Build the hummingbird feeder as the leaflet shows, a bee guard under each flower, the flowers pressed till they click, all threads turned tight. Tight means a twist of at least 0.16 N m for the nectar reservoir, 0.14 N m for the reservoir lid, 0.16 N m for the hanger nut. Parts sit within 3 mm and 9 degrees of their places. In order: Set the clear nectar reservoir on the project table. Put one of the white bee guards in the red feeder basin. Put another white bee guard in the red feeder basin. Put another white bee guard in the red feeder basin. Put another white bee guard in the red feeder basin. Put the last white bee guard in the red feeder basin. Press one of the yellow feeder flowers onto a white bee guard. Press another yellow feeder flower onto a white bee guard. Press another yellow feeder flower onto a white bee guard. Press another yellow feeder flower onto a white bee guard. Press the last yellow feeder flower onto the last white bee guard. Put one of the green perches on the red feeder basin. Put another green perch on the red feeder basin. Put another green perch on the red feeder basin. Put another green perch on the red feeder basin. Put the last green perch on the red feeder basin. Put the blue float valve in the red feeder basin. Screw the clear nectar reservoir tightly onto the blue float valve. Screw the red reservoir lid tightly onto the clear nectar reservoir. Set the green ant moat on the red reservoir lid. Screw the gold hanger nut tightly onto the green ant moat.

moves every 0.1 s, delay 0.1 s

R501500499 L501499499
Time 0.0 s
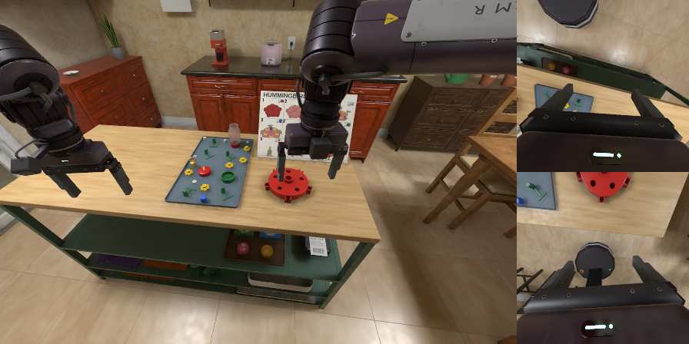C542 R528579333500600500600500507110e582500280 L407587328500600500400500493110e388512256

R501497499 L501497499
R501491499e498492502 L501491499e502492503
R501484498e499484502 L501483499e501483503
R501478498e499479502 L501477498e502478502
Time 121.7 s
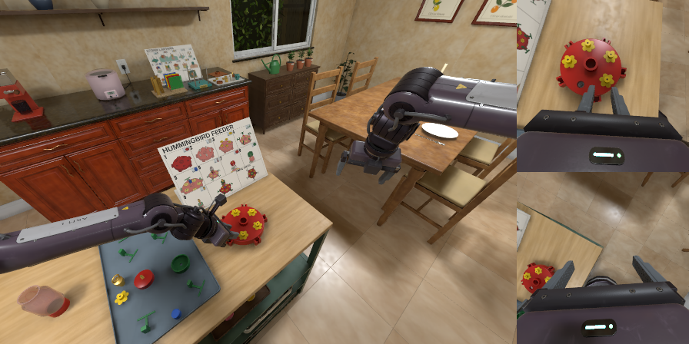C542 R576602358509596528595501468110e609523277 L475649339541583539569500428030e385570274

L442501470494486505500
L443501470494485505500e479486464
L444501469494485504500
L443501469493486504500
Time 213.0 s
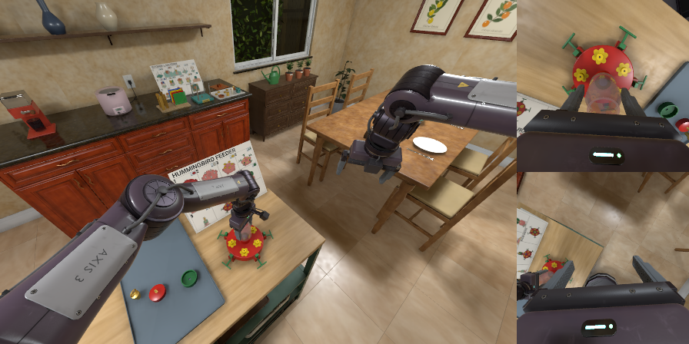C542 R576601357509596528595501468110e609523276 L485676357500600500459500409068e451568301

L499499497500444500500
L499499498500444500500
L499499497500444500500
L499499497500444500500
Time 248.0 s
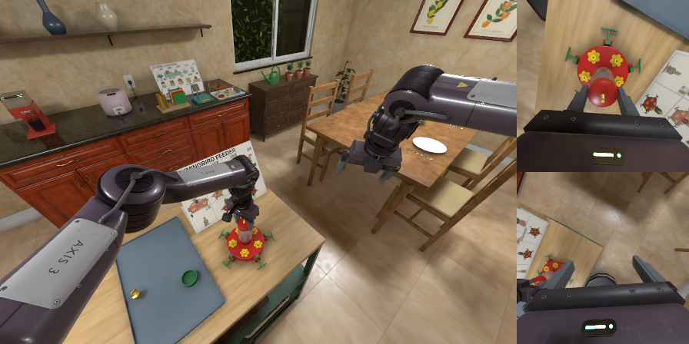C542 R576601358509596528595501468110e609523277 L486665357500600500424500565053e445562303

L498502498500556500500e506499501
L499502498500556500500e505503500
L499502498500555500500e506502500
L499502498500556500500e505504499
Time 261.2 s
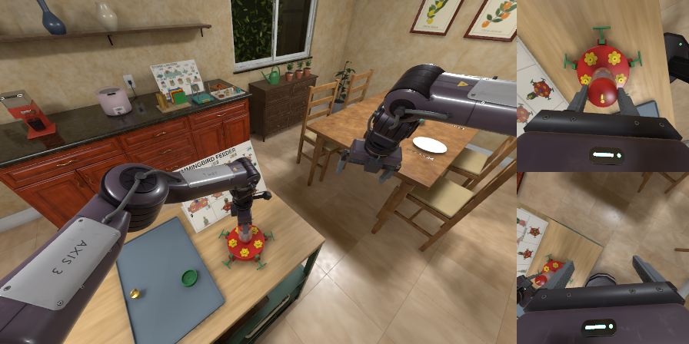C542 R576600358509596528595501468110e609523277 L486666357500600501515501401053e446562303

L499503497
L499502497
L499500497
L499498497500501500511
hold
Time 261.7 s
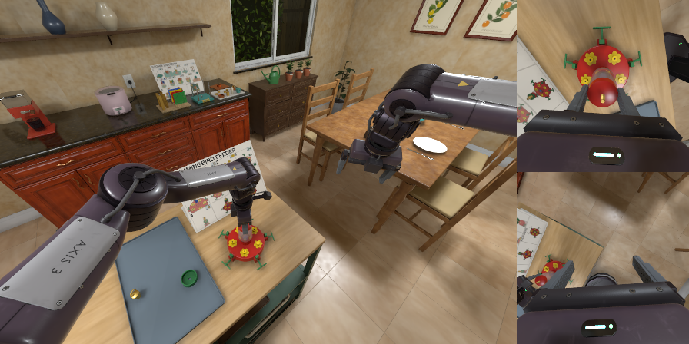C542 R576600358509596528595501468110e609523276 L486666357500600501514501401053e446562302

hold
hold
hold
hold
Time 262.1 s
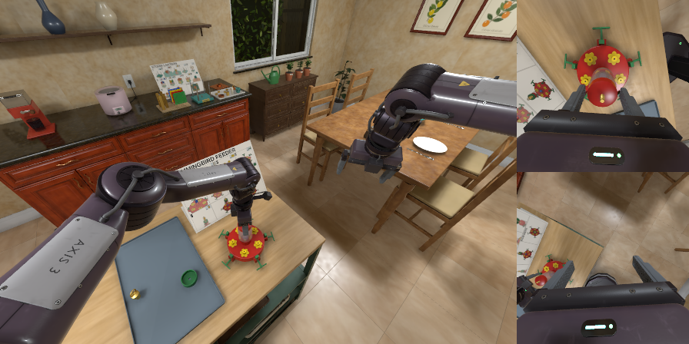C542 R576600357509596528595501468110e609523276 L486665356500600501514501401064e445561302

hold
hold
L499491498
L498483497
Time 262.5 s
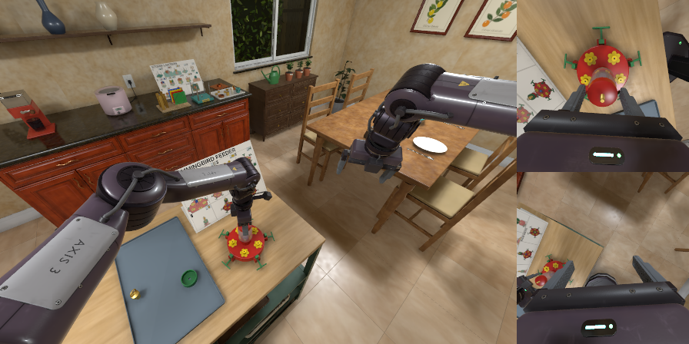C542 R576600357509596528595501468110e609523276 L486665356500600500514500401064e446561302

L493479495
L487480490499501500514
L477487483
L467496477
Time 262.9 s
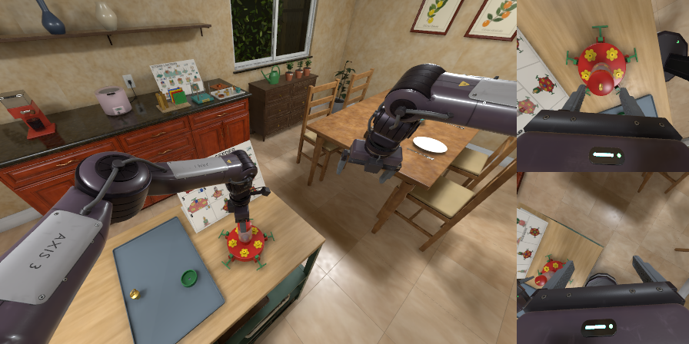C542 R576600357509596528595501468110e609523276 L483657355499600500513500401064e439555303

L458503472500501499500
L454508468500502499500
L452515466
L453522466500501500500
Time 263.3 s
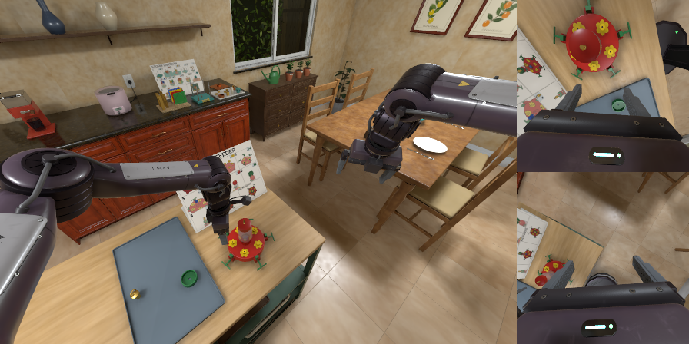C542 R576600357509596528595501468110e609523276 L467658343500600500511500401078e418552299

L453528466500502500500
L454529468
L458530471499501500500e470520479
L464530474e475524479
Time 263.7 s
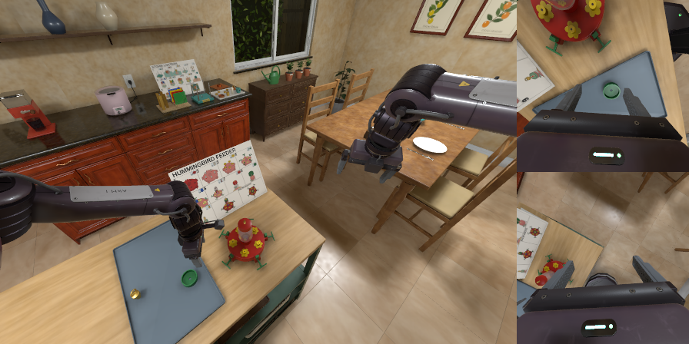C542 R576600357509596528595501468110e610523276 L446670329500600500509500400078e400555290

L475528481500501500500e484522484
L485525489e495516493
L493520495e502514499
L499512499e504507502
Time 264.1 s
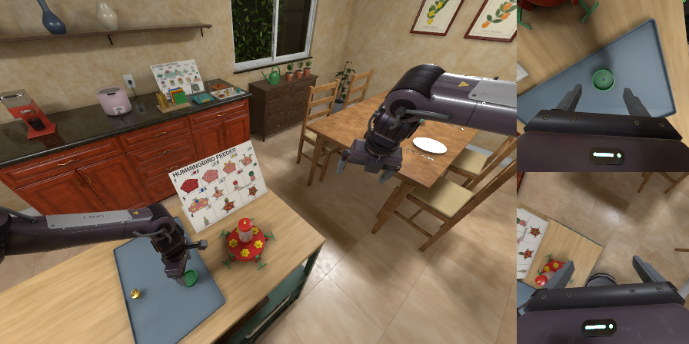C542 R576600358509596528595500468110e610523276 L435683321500600500508500400078e393565283

L501505499e504504503
hold
hold
hold
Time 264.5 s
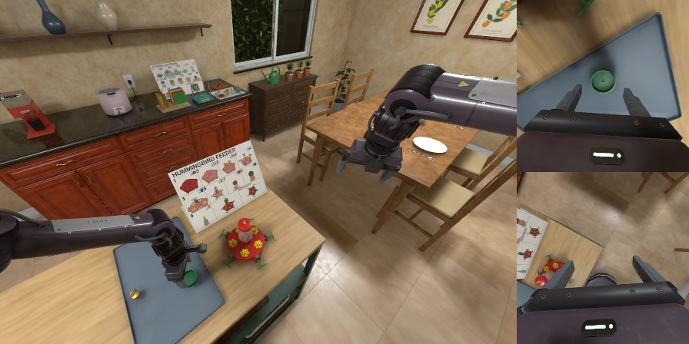C542 R576600358509596528595501468110e609523276 L434686320500600500508500400078e393567282

hold
hold
L500499500
L501500500
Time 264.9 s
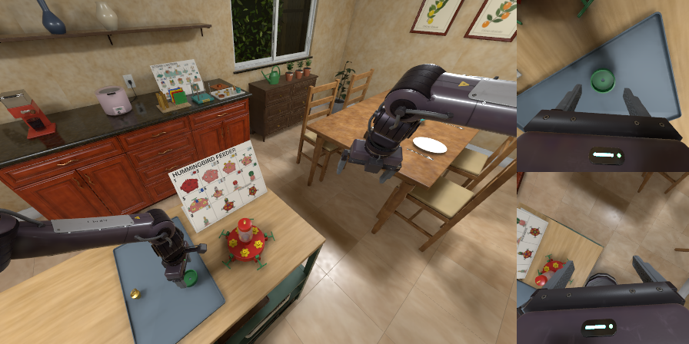C542 R576600358509596528595501468110e610523276 L434686321500600500508500400078e393567283

L501500500
hold
hold
L500502499
L500506498
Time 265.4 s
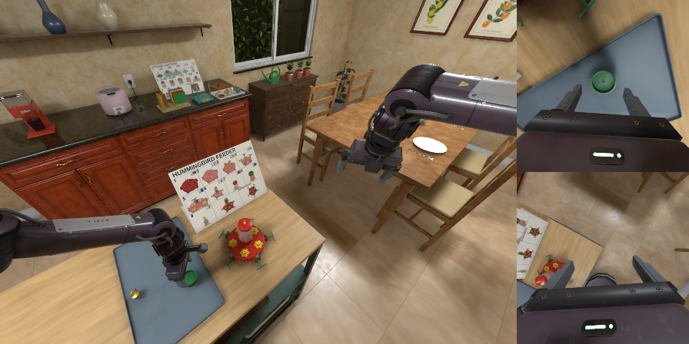C542 R576600358509596528595501468110e610523276 L434686321500600500508500400078e393567283

L500513498
L501519498
L501521498
L500519499501500500477
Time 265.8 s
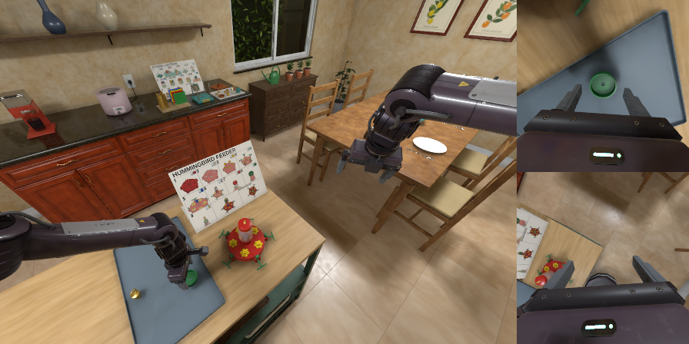C542 R576600358509596528595501468110e610523276 L435692321500600500508500400078e395570284

L499514499
L499509499
hold
hold
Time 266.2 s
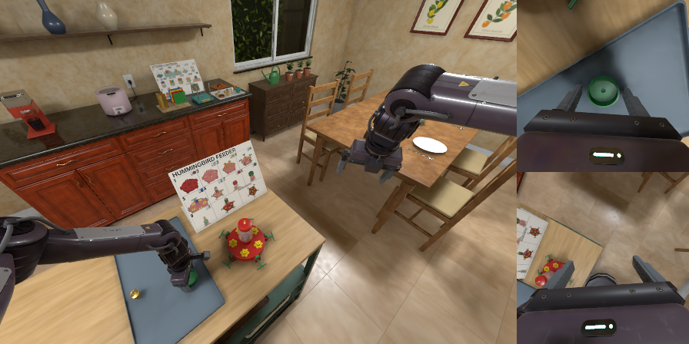C542 R576600358509596528595501468110e610523276 L435699321500600500508500400070e398574284

hold
hold
L500492499500500500497
L501482499
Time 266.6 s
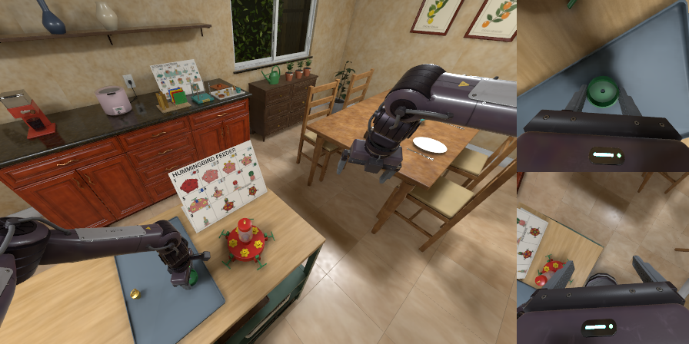C542 R576600358509596528595501468110e610523276 L435699321500600500508500400057e398574285

L506467503
L513455509
L527448519
L539447526
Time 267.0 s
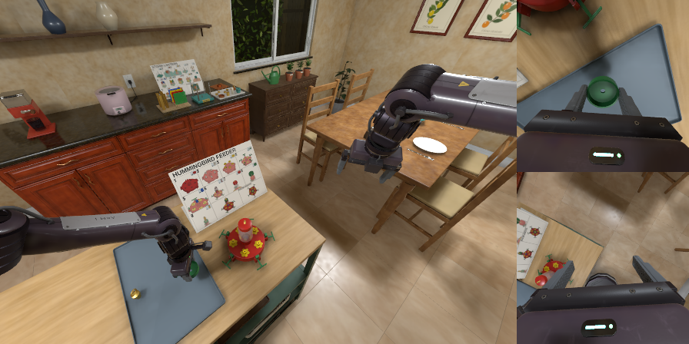C542 R576600358509596528595500468110e610523276 L439683324500600501508500400057e395567285

L550446534
L556447538
L558451539
L557458538
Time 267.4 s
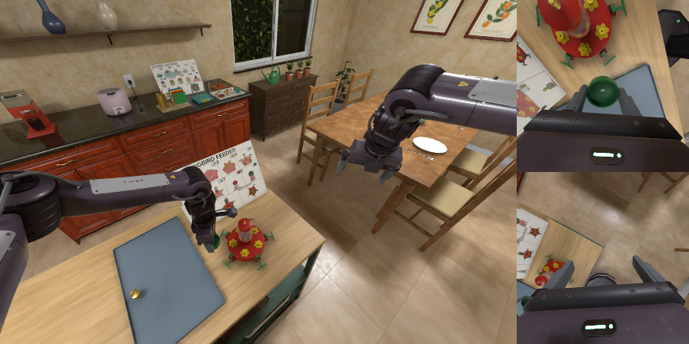C542 R576600358509596528595500468110e609523276 L462659340500600500508500400057e408558294

L552472534
L544488528
L529500520
L516507512
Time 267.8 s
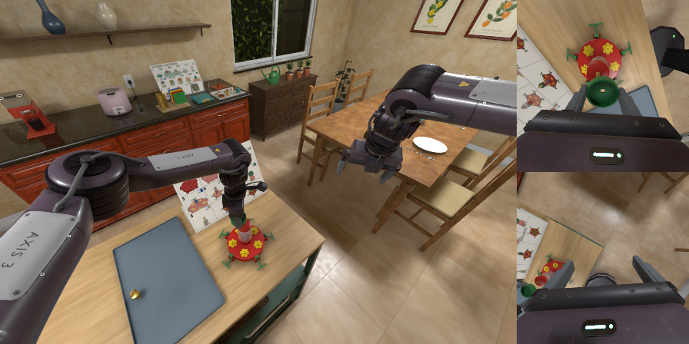C542 R576601357509596528595501468110e609523276 L483650354500600500508500400057e433555302

L506508505
L500505500
hold
L498500498
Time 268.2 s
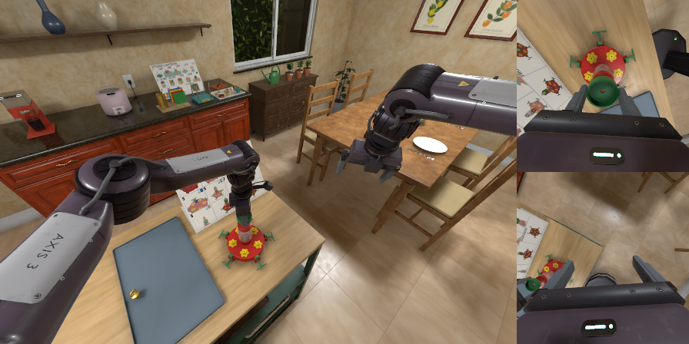C542 R576600357509596528595501468110e609523276 L486652357500600500508500400057e441557302

hold
hold
hold
hold
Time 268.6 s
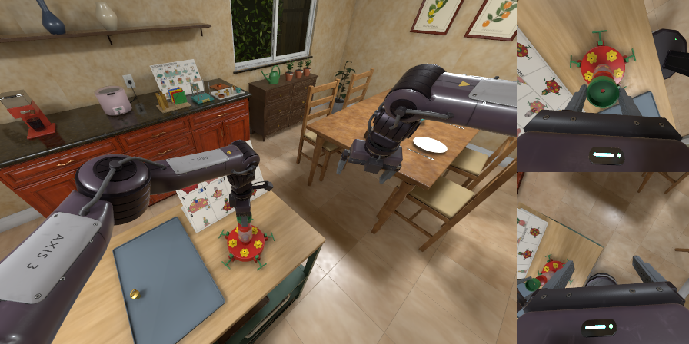C542 R576600357509596528595501468110e609523276 L486653357500600500508500400057e441557303

L497499497
hold
hold
hold
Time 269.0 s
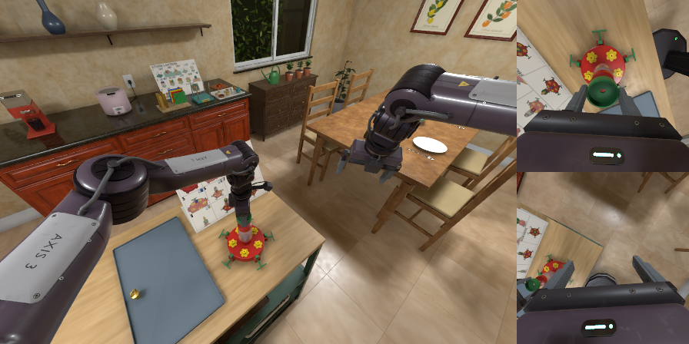C542 R576600357509596528595501468110e609523276 L486653356500600500508500400057e441557303

hold
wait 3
L498501498
L498503498
L499506498
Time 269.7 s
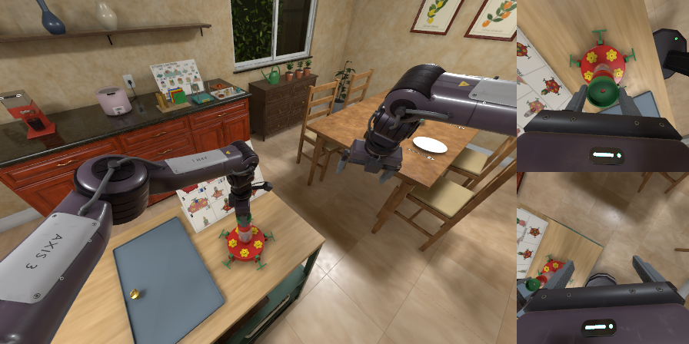C542 R576600357509596528595501468110e609523276 L486653357500600500508500400057e441557303

L499509498
L499509498
L499506498
L499503498
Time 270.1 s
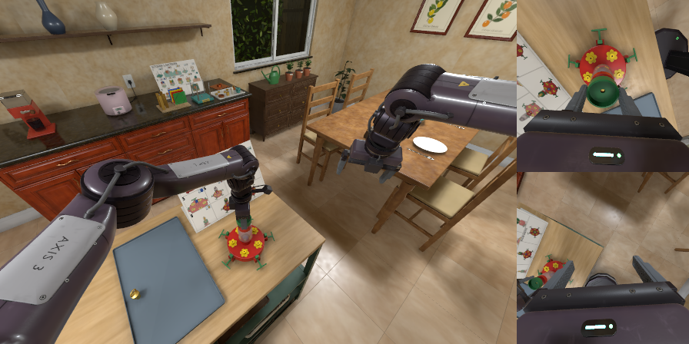C542 R576600357509596528595501468110e609523276 L486657356500600500508500400057e442560302

hold
hold
hold
L499501498499500500500
L499503498
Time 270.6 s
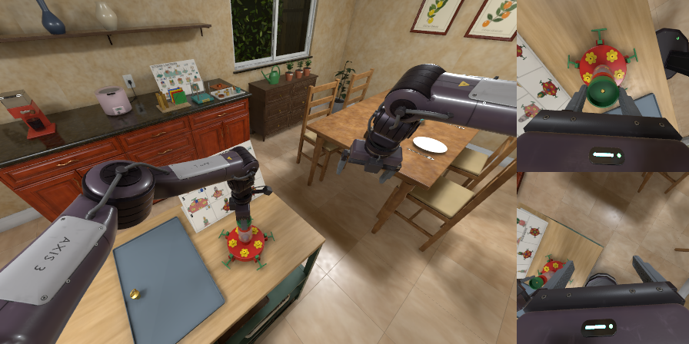C542 R576600357509596528595501468110e609523276 L486658356500600500508500400057e442560302

L499504498
L498505498
L498503498
L499501498500500500513
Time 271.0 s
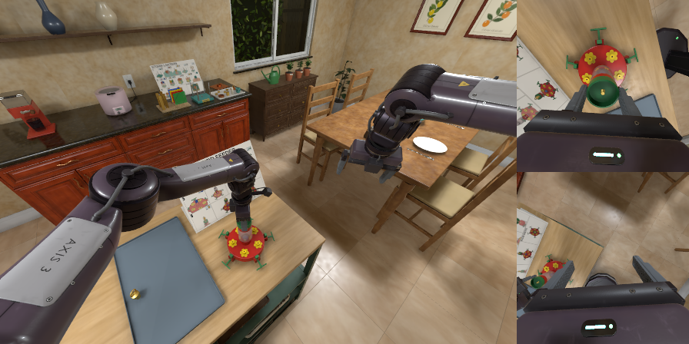C542 R576600357509596528595501468110e609523276 L486660356500600499508499400057e443562302

hold
hold
hold
hold
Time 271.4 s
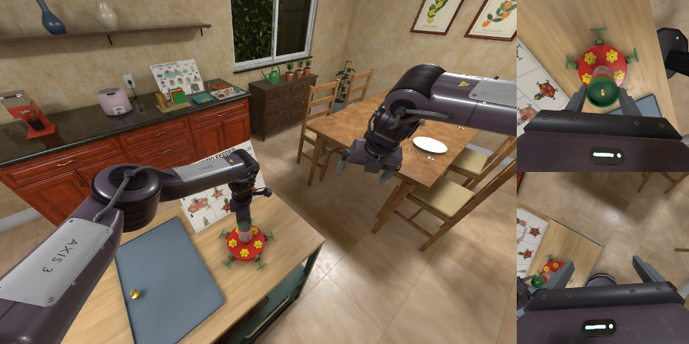C542 R576600357509596528595501468110e609523276 L486660356500600499508499400066e444562302

hold
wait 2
L498491498501500500500
L497483497
L493479495501495500500
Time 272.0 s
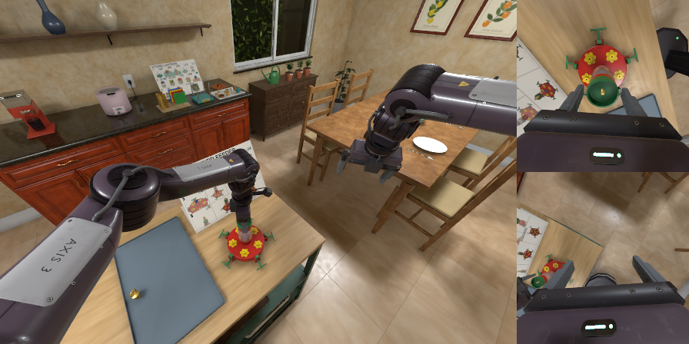C542 R576600357509596528595501468110e609523276 L486659356500600500508500400070e443561302

L487480492501489500474
L477487487500481500500e473492497
L466496481500472499500e464492495
L458500476500464499500e454497491
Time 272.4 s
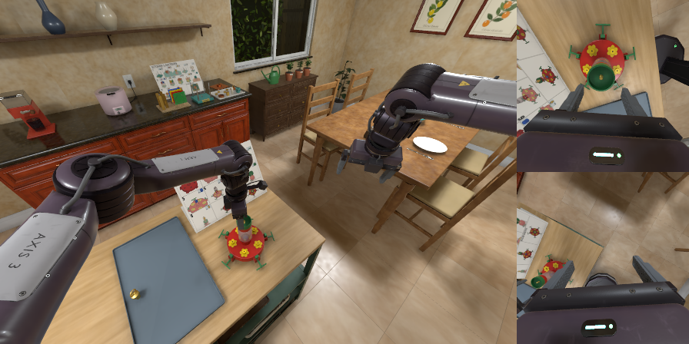C542 R576600357509596528595501468110e609523276 L480651354499600501524501403070e432555302

L454500474500460499500
R499500497500501499500e497501503 L452502473499458500500e455502483
L452502474499457500500e459498481
L453508473499458500500e460506477
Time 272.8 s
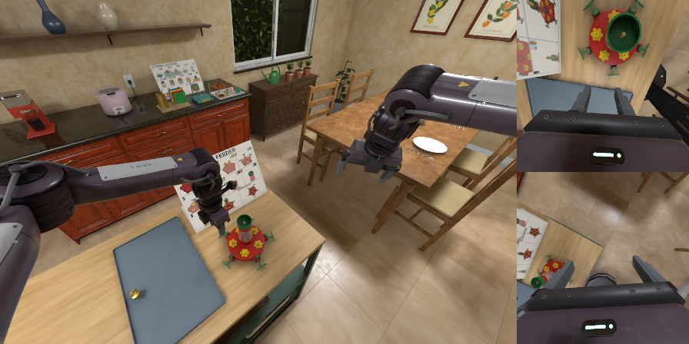C542 R576600357509596528594500467110e609523276 L461652343500600501575500433044e411555295

L453513473500458500500e460511472
L452516473500458500500e464512471
L453518474500458500500e469510471
L453519474500458500500
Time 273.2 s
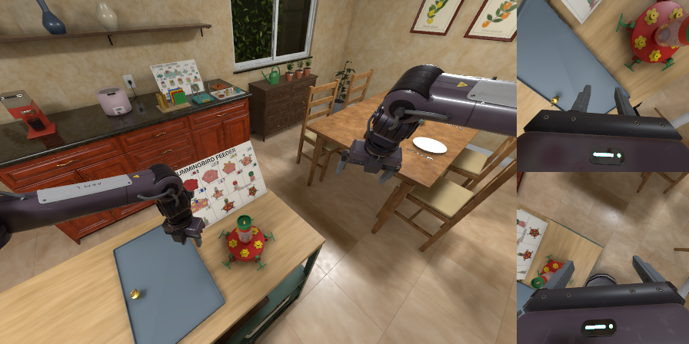C542 R576601357510596528594500467110e609523276 L440657332500600501600500492044e392559283

L453518474500458499500
R500499499 L453518474500458499500
L453518473499458500500
L453518474500458500500
